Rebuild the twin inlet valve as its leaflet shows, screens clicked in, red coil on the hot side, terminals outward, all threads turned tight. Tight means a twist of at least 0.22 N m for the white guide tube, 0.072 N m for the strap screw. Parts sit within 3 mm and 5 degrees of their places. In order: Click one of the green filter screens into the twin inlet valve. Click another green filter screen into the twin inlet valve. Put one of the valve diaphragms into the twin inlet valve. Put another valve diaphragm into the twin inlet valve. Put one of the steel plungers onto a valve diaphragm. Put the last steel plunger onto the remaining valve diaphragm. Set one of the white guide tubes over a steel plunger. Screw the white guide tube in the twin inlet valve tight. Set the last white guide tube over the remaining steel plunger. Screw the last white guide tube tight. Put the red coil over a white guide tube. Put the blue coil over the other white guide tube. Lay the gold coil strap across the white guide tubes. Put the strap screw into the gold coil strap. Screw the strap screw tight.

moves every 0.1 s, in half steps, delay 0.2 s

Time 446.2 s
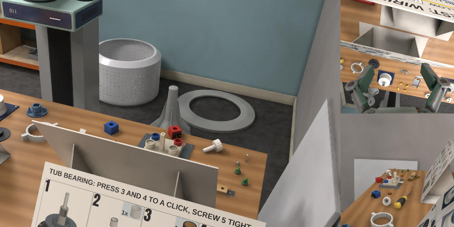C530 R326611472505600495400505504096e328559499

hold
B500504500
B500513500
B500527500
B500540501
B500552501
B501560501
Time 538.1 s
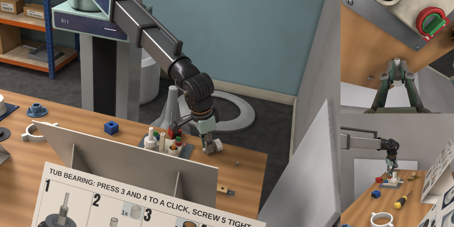C530 R545679508526596510465500594013e517620523

R487382496479492515500
R475390491459486530500
R462420487440480545500
R455452483429476556500
R451476481422474566500
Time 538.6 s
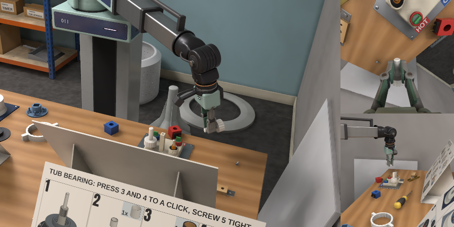C530 R542658507513599494458511590013e520601531

R449488480422472572500
R449492480422474577500
R449492480425476580500
R451492481428478583500
R452492483430482586500
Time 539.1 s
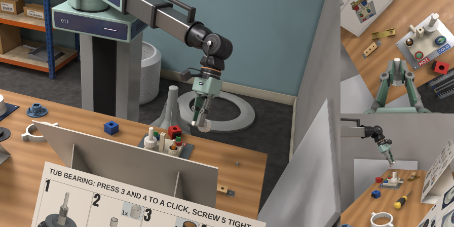C530 R531655503474580445434527570013e529607553

R452492486432486587500
R453494487436490586500
R459496490442494580500
R466502491450498569500
R477514494466500548500
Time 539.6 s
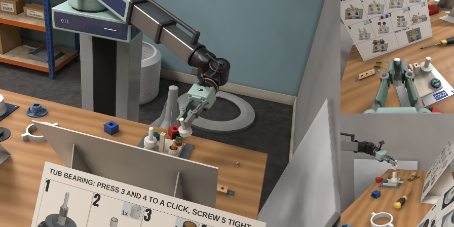C530 R522653500450524417416510554013e533633564

R489524497480500528500
R496522499
hold
hold
hold
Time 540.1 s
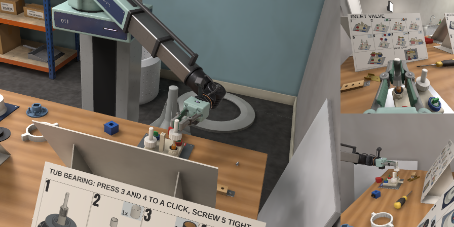C530 R519656499447500415415500553013e532647564

hold
R500512500
R499522499
R499530499
R499530499
R500520500
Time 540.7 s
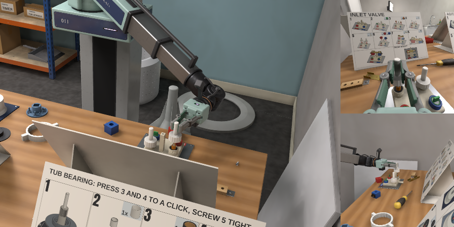C530 R519658499447500415415500553013e532649564

hold
R500504500501500499500
hold
hold
hold
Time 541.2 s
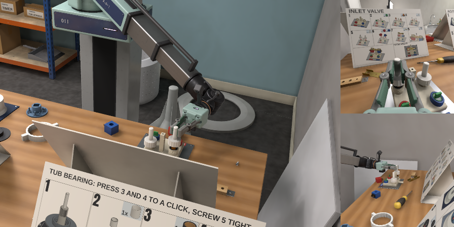C530 R519662499447500415415500553013e532653564

R500502500
R500506500
R500512500
R500514500
R500516500
R500516500
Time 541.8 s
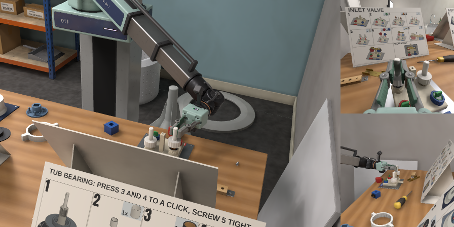C530 R519663499447501415415500553013e532653564

R500516500
R500516500
R500512500
hold
hold
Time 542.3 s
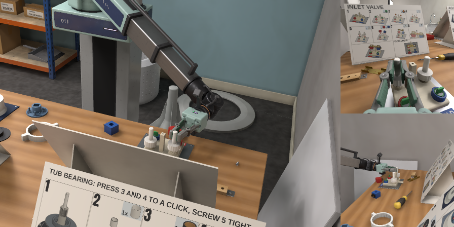C530 R519666499447501415415500553013e532656564

R500502500500500500510
R500502500500500500509
hold
hold
R500500500506500497500
R499498499521500487500
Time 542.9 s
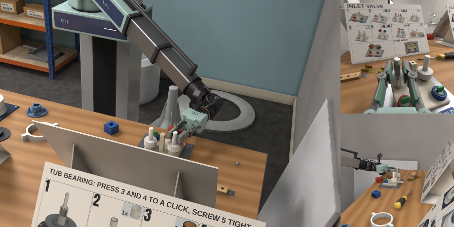C530 R519667499447500415415500553022e532657564

R499496499543500475500
R496492499567496459500
R496492499588492449500
R497492497599482444500
R499492496605472447500
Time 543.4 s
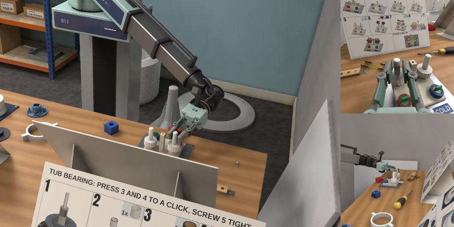C530 R518666499449528418415499553022e529639561

R501492496605458452500
R501492496603444459500
R500494494599430469500
R501496493592422479500
R501498493581420490500
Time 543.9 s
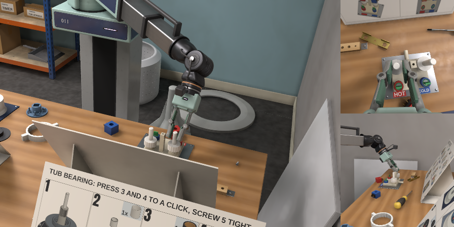C530 R517665498483587454405497530022e511611541

R501500496565424497500
R500500497545436500500
R499502499527452502478
R500502500514472500500
R499502501506486500500
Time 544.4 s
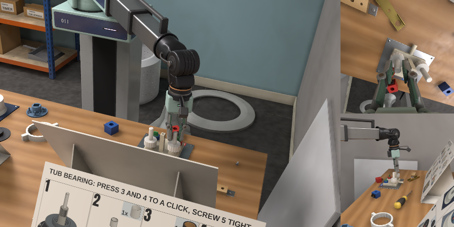C530 R517664497500600494402499482022e505606522

hold
R499502501500510500500
R499502501500554500500
R500502500500602500500
R500502500500638500500
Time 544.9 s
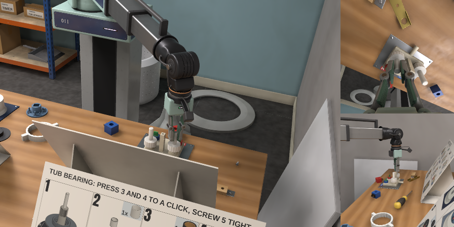C530 R517664497500600500404500473013e505606519

R500502500500654500500
R500502500500658500500
R500502500500660500500
R500502500500662500500
R500502500500662500500
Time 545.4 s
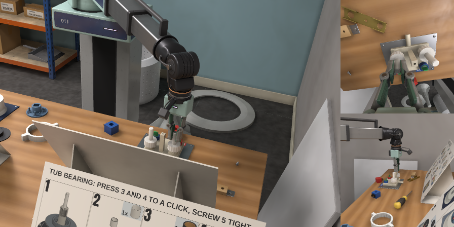C530 R517665497500600500421500561013e505606519

R500502500500662500500
R500502500500660500500
R500502500500660500500
R500502500500662500500
R500502500500662500500
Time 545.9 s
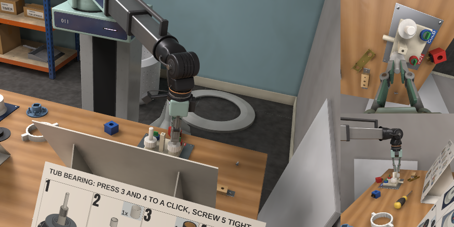C530 R517665497500600500519500598013e506606519

R500502500500662500500
R500502500500662500500
R500502500500662500500
R500502500500660500500
R500502500500660500500
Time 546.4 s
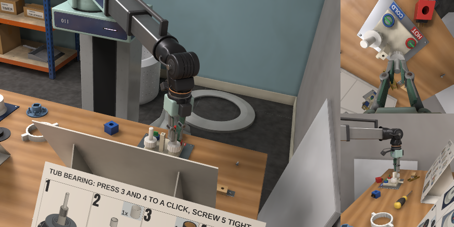C530 R517665497500600500596500527013e505606519

R500502500500660500500
R500502500500662500500
R500502500500662500500
R500502500500662500500
R500502500500662500500
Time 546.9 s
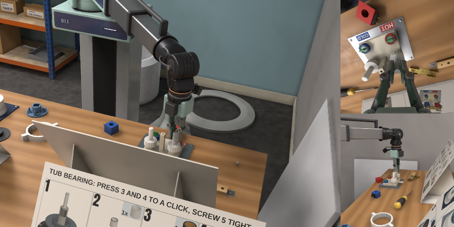C530 R517665497500600500568500427013e505606519

R500502500500662500500
R500502500500662500500
R499502501500654500500
R499502501501628501500
R499502501501596501500
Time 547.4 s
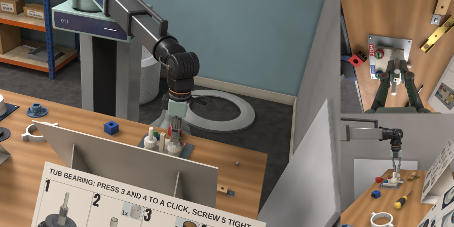C530 R517665497500600500465500406013e505606519

R499502501501558501500
hold
hold
hold
hold
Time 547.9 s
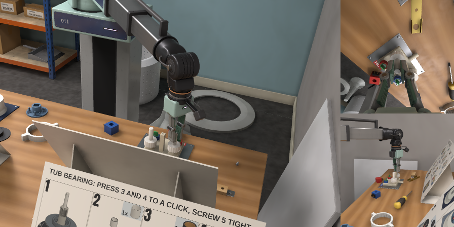C530 R517665497500600500422500438013e506606519

R500500500500500500500
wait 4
R500500500500500500510
R500500500500500500509
hold
hold
hold
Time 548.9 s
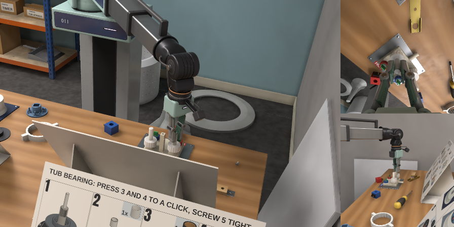C530 R517665497500600500421500438022e505606519

hold
R500500500500478500500
R500500500500432500500
R499500501500388500500
R499500501500356500500
R500500500500344500500
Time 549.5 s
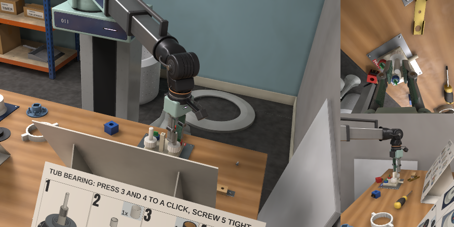C530 R517665497500600500441500419022e505606519

R500502500500338500500
R500502500500338500500
R500500500500336500500
R500500500500336500500
R500500500500336500500
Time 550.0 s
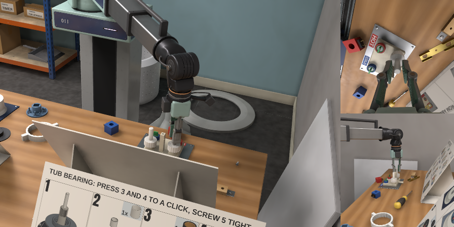C530 R517665497500600500544500410022e505606519

R500500500500338500500
R500500500500338500500
R500500500500336500500
R500500500500336500500
R500500500500336500500
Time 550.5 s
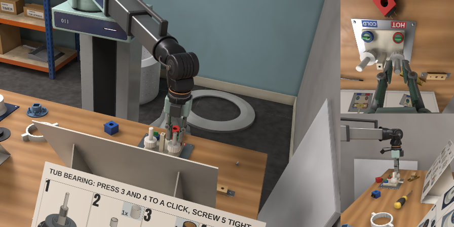C530 R517665497500600500600500500022e505606519

R500500500500336500500
R500500500500336500500
R500500500500336500500
R500500500500336500500
R500500500500338500500
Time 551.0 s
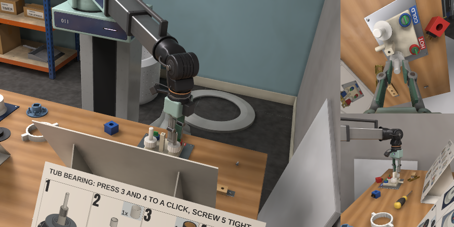C530 R517665497500600500543500590022e505606519

R500500500500338500500
R500500500500338500500
R500500500500336500500
R500500500500336500500
R500500500500338500500
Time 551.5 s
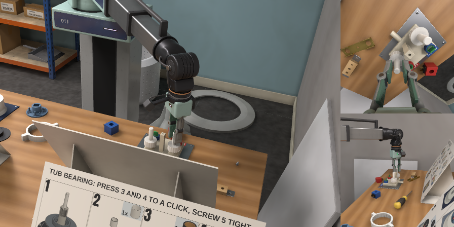C530 R517665497500600500438500578022e505606519

R500500500500346500500
R500500500500362500500
R500500500500390500500
R500500500500422500478
R500500500500456500500
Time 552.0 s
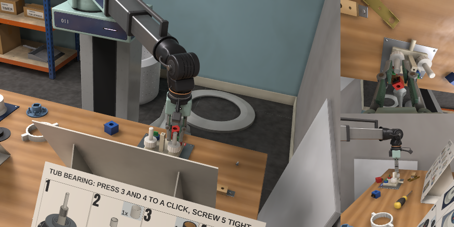C530 R517665497500600500401500489022e506606519

hold
hold
hold
hold
R500500500500518500500
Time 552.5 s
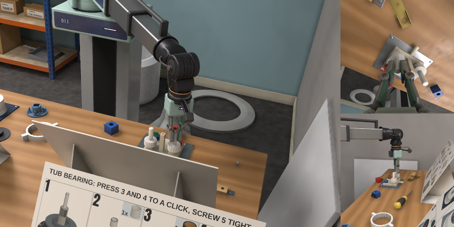C530 R517665497500600500405500470012e506606519

R500500500500564500500
R500500500500610500500
R500500500500642500500
R500500500500654500500
R500500500500660500500
R500500500499660501500
